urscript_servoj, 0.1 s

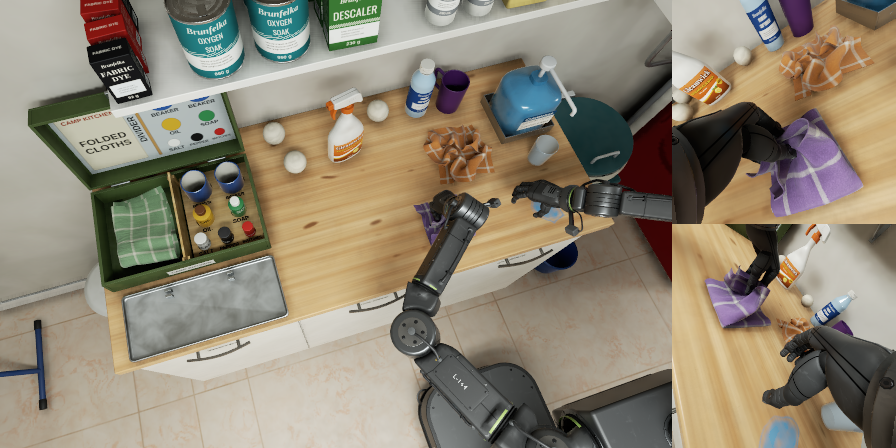R joints 96 41 -103 102 69 -44 38, 576 -85 985, 7 5 -100, 83 56 8, 52, tips 13 7 105, 17 72 105, 3 72 105, -11 73 102, -23 74 92. L joints 73 29 -70 81 55 -77 62, 629 102 957, -15 -19 -97, -97 -14 18, 0, tips 13 -33 106, 19 -42 105, 7 -42 107, -10 -38 102, -23 -40 92. Torso joints 720. Base. Camera 270 540 2077, 35 -12 -93, -30 -95 1
servoj([1.6820, 0.7238, -1.7971, 1.7806, 1.1965, -0.7679, 0.6620]) # right
rq_move(90) # right
set_thumb([0.013, 0.007, 0.105]) # right
set_index([0.017, 0.072, 0.105]) # right
set_middle([0.003, 0.072, 0.105]) # right
set_ring([-0.011, 0.073, 0.102]) # right
set_little([-0.023, 0.074, 0.092]) # right
servoj([1.2814, 0.5008, -1.2267, 1.4195, 0.9651, -1.3476, 1.0798]) # left
rq_move(255) # left
set_thumb([0.013, -0.033, 0.106]) # left
set_index([0.019, -0.042, 0.105]) # left
set_middle([0.007, -0.042, 0.107]) # left
set_ring([-0.010, -0.038, 0.102]) # left
set_little([-0.023, -0.040, 0.092]) # left
set_torso([0.720])
set_base([0.000, 0.000, 0.0000])

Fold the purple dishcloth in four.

rq_move(88) # right
set_index([0.017, 0.071, 0.105]) # right
set_little([-0.023, 0.075, 0.091]) # right
servoj([1.2862, 0.4929, -1.2282, 1.3975, 0.9799, -1.3447, 1.0538]) # left
rq_move(253) # left
set_thumb([0.015, -0.063, 0.092]) # left
set_index([0.016, -0.026, 0.097]) # left
set_middle([0.004, -0.032, 0.102]) # left
set_base([0.000, 0.000, 0.0001])
